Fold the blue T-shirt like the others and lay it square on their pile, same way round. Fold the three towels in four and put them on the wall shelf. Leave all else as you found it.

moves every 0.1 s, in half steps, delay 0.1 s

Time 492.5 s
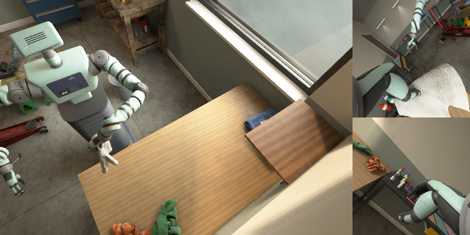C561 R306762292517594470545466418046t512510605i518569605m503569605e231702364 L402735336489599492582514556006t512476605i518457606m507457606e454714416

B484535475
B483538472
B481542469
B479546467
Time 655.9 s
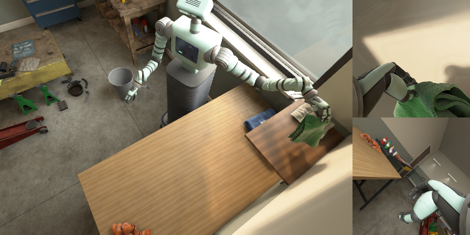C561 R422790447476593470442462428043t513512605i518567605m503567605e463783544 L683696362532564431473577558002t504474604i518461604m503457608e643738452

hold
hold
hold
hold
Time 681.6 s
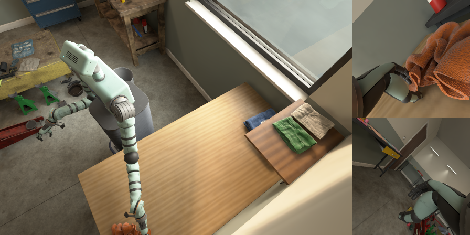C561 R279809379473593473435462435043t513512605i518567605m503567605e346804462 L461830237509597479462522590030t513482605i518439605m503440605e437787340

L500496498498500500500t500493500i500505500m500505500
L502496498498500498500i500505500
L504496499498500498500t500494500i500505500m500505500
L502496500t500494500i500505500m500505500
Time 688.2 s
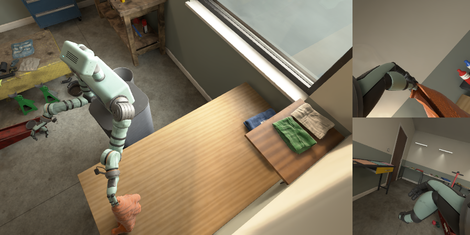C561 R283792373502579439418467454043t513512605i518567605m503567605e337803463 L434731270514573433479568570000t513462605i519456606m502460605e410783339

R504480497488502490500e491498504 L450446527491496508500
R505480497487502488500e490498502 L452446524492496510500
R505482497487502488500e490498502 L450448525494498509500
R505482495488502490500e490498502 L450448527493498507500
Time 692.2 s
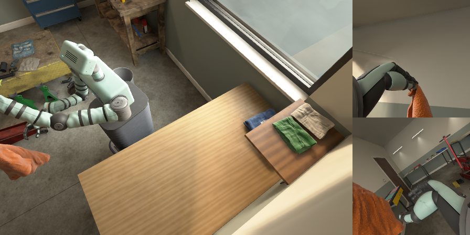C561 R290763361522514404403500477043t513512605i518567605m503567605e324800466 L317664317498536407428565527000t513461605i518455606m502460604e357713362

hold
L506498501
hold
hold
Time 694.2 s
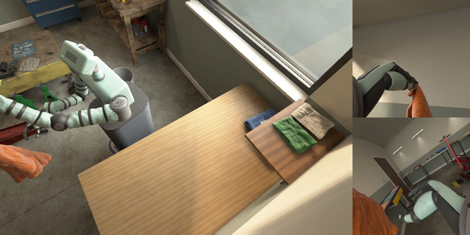C561 R290763361522514404403500477043t513512605i518567605m503567605e324801466 L317664317498536407428565527000t513461605i518455606m502460604e357714362

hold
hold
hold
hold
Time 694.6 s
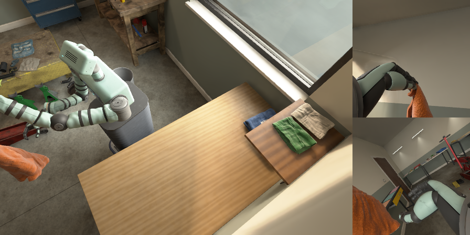C561 R290763361522514404403500477043t513512605i518567605m503567605e324801466 L317664317498536407428565527000t513461605i518455606m502460604e357714362

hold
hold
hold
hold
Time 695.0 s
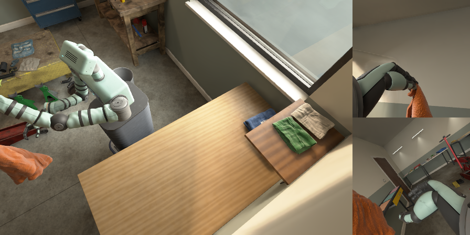C561 R290763361522514404403500477043t513512605i518567605m503567605e324801466 L317664317498536407428565527000t513461605i518455606m502460604e357714362

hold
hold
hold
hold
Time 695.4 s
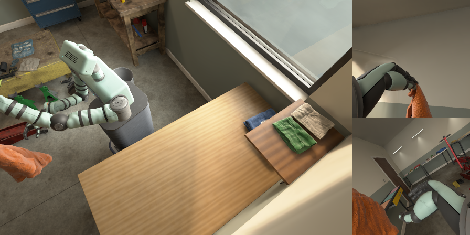C561 R290763361522514404403500477043t513512605i518567605m503567605e324801466 L317664317498536407428565527000t513461605i518455606m502460604e357714362

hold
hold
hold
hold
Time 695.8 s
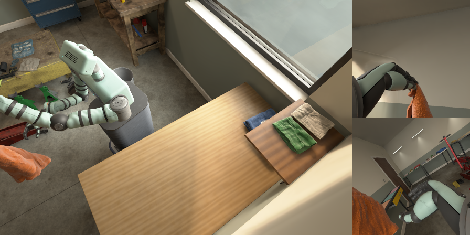C561 R290763361522514404403500477043t513512605i518567605m503567605e324801466 L317664317498536407428565527000t513461605i518455606m502460604e357714362

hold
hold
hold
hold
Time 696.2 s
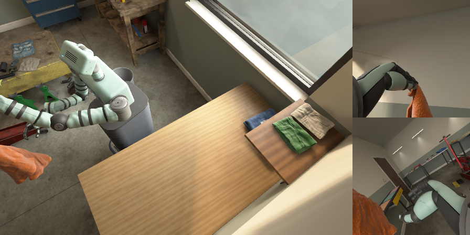C561 R290763361522514404403500477043t513512605i518567605m503567605e324801466 L317664317498536407428565527000t513461605i518455606m502460604e357714362

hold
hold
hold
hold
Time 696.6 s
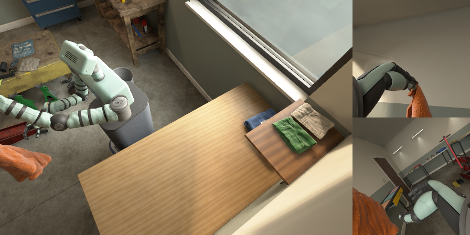C561 R290763361522514404403500477043t513512605i518567605m503567605e324801466 L317664317498536407428565527000t513461605i518455606m502460604e357714362

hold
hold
B498500506
B496500518
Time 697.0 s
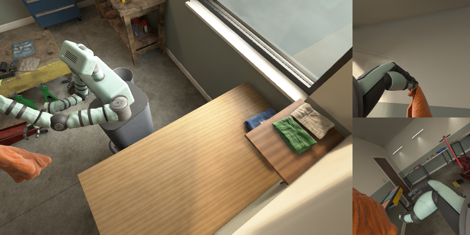C561 R290763361523514404403500477043t513512605i518567605m503567605e324801466 L317664317498536407428565527000t513461605i518455606m502460604e357714362

B493499532
B489499545
B486499556
B485498564
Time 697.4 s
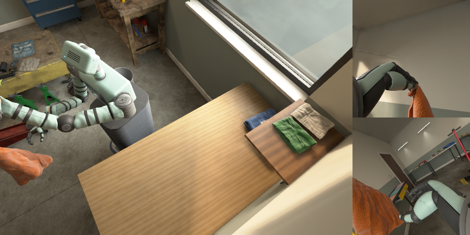C561 R302763353533514407406500466043t513512605i518567605m503567605e324801461 L333665312508536407426565518000t513461605i518455606m502460604e366714361

B484498569
B483498572
B483498572
B483498570
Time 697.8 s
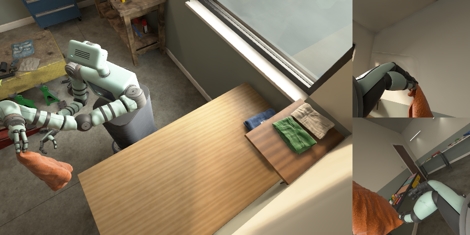C561 R327763341552514416415500447043t513512605i518567605m503567605e325801452 L366664308528536411424565502000t513461605i518455606m502460604e387714363

B484498564
B487498556
B489499546
L500498500500498500500 B492499533
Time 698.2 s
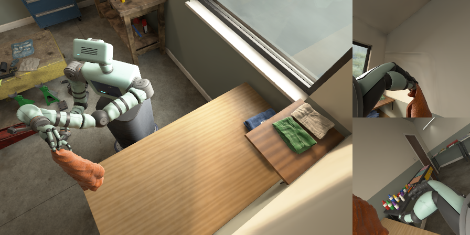C561 R350763335567514427426500432043t513512605i518567605m503567605e327801443 L395664310544536418425564488000t513461605i518455606m502460604e406714368

B495500519
B499500508
B500502509
B499505518
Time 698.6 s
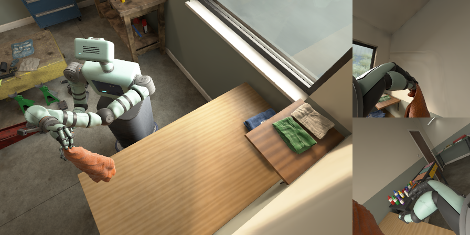C561 R356763334571514431430500428043t513512605i518567605m503567605e328800440 L403664311549536421426565483000t513461605i518455606m502460604e412714371

R505496503 L507498503 B499508530
B499510541
B498513551
B497515560
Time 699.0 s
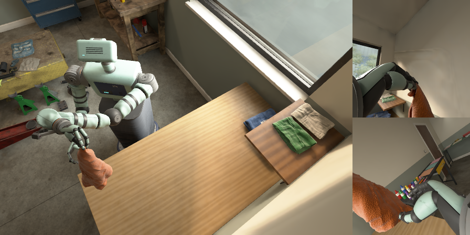C561 R373763329578514439438500421043t513512605i518567605m503567605e333801433 L422664312557536426428565475000t513461605i518455606m502460604e423714371

B496517566
B496518571
B496518575
B496518576
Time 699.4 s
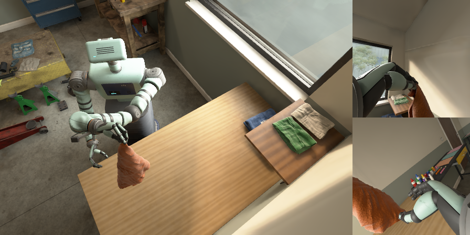C561 R403763326588514454453500412043t513512605i518567605m503567605e346801420 L454665317569536438433565463000t513461605i518455606m502460604e446714377

B497519575
B497519573
B497517569
B497515562
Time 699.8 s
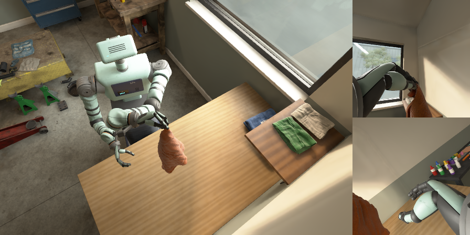C561 R445763330596514478477500403043t513512605i518567605m503567605e364801407 L497665335583536457445565447000t513461605i518455606m502460604e471714389

B497514554
B498512545
B498509535
B499505524
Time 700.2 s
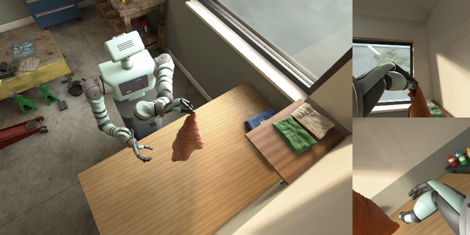C561 R470763338599514493493500400043t513512605i518567605m503567605e379801401 L521664351589536471454564439000t513461605i518455606m502460604e488714401

B500503512
hold
hold
hold
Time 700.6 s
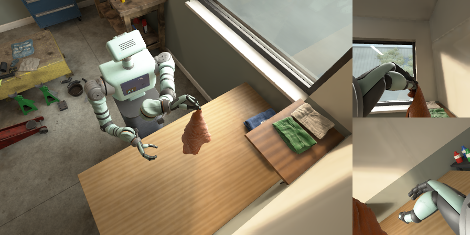C561 R475763340599514496496500400043t513512605i518567605m503567605e383801400 L525665355590536474456565438000t513461605i518455606m502460604e492714405

hold
hold
hold
Lm502507497
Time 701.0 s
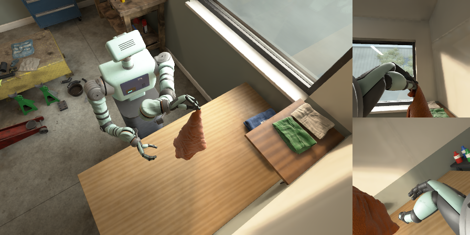C561 R475763340599514496496500400043t513512605i518567605m503567605e383801400 L525664355590536474456565438000t513461605i518455606m502460604e492714405

hold
hold
hold
hold
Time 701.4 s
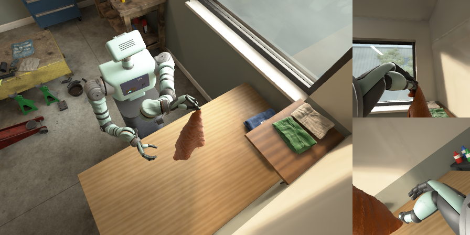C561 R475763340599514496496500400043t513512605i518567605m503567605e383801400 L525665354590536474456565438000t513461605i518455606m502461604e492714405

hold
hold
hold
hold
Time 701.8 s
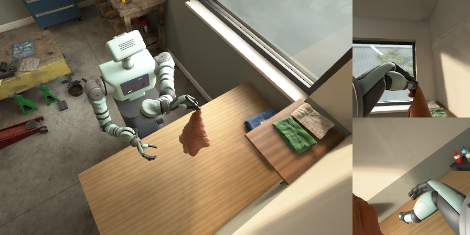C561 R475763340599514496496500400043t513512605i518567605m503567605e383801400 L525665354590536474456565438000t513461605i518455606m502461604e492714405

hold
hold
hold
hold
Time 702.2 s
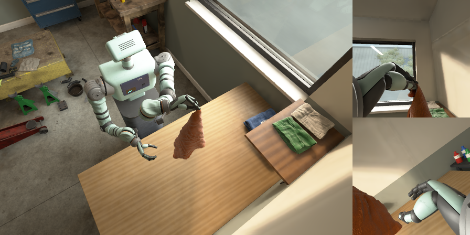C561 R475763340599514496496500400043t513512605i518567605m503567605e383801400 L525665354590536474456565438000t513461605i518455606m502461604e492714405

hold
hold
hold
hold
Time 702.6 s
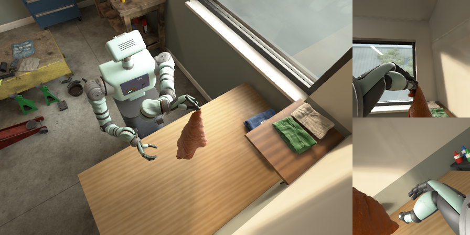C561 R475763340599514496496500400043t513512605i518567605m503567605e383801400 L525665354590536474456565438000t513461605i518455606m502461604e492714405

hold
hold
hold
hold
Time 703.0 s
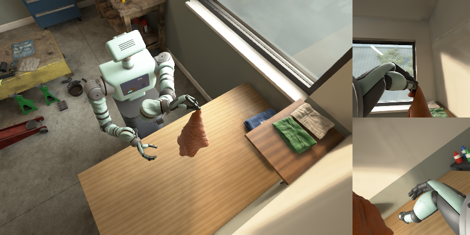C561 R475763340599514496496500400043t513512605i518567605m503567605e383801400 L525665354590536474456565438000t513461605i518455606m502461604e492714405

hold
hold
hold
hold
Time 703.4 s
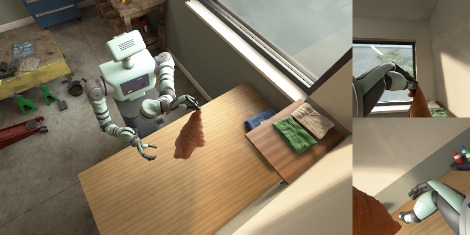C561 R475763340599514496496500400043t513512605i518567605m503567605e383801400 L525665354590536474456565438000t513461605i518455606m502461604e492714405

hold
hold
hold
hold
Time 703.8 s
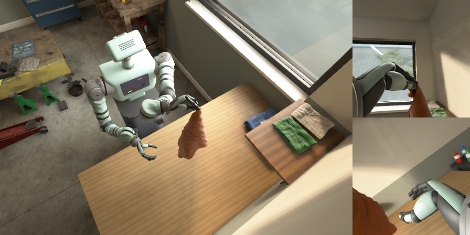C561 R475763340599514496496500400043t513512605i518567605m503567605e383801400 L525665354590536474456565438000t513461605i518455606m502461604e492714405

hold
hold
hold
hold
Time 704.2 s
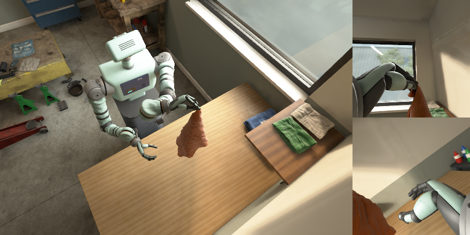C561 R475763340599514496496500400043t513512605i518567605m503567605e383801400 L525665354590536474456565438000t513461605i518455606m502461604e492714405

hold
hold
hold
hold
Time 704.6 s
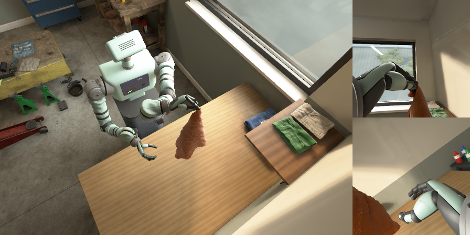C561 R475763340599514496496500400043t513512605i518567605m503567605e383801400 L525665354590536474456565438000t513461605i518455606m502461604e492714405

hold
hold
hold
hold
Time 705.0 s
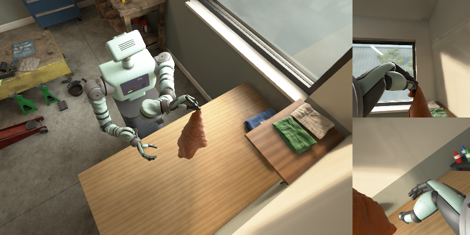C561 R475763340599514496496500400043t513512605i518567605m503567605e383801400 L525665354590536474456565438000t513461605i518455606m502461604e492714405

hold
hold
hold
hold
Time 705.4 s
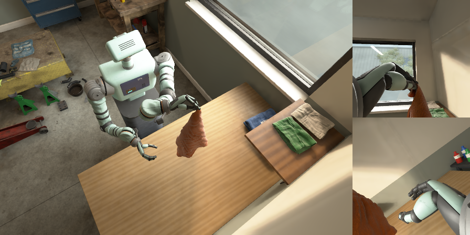C561 R475763340599514496496500400043t513512605i518567605m503567605e383801400 L525665354590536474456565438000t513461605i518455606m502461604e492714405

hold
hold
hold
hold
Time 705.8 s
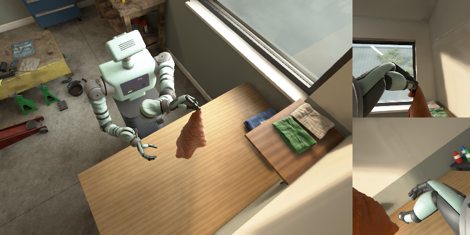C561 R475763340599514496496500400043t513512605i518567605m503567605e383801400 L525665354590536474456565438000t513461605i518455606m502461604e492714405

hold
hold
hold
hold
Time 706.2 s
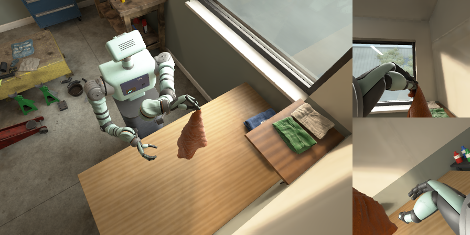C561 R475763340599514496496500400043t513512605i518567605m503567605e383801400 L525665354590536474456565438000t513461605i518455606m502461604e492714405

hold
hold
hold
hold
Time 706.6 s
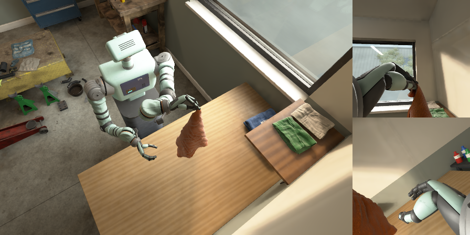C561 R475763340599514496496500400043t513512605i518567605m503567605e383801400 L525665354590536474456565438000t513461605i518455606m502461604e492714405

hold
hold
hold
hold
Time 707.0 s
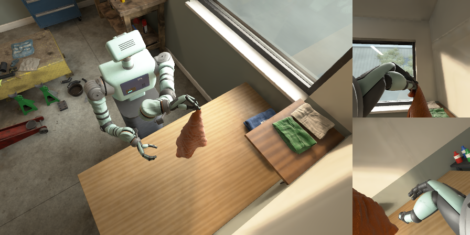C561 R475763340599514496496500400043t513512605i518567605m503567605e383801400 L525665354590536474456565438000t513461605i518455606m502461604e492714405

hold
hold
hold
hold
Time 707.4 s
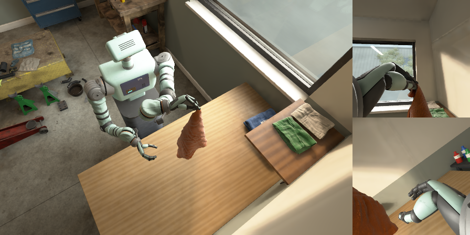C561 R475763340599514496496500400043t513512605i518567605m503567605e383801400 L525665354590536474456565438000t513461605i518455606m502461604e492714405

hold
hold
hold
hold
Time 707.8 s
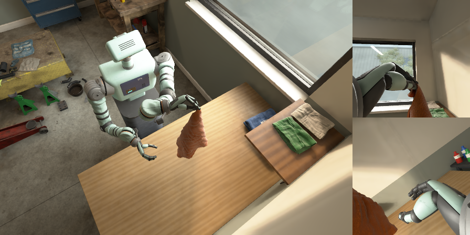C561 R475763340599514496496500400043t513512605i518567605m503567605e383801400 L525665354590536474456565438000t513461605i518455606m502461604e492714405

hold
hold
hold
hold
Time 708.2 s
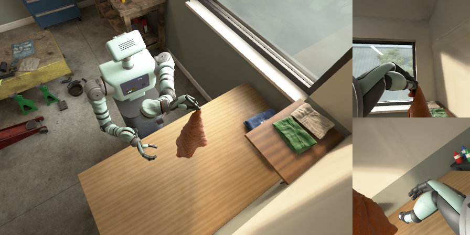C561 R475763340599514496496500400043t513512605i518567605m503567605e383801400 L525665354590536474456565438000t513461605i518455606m502461604e492714405

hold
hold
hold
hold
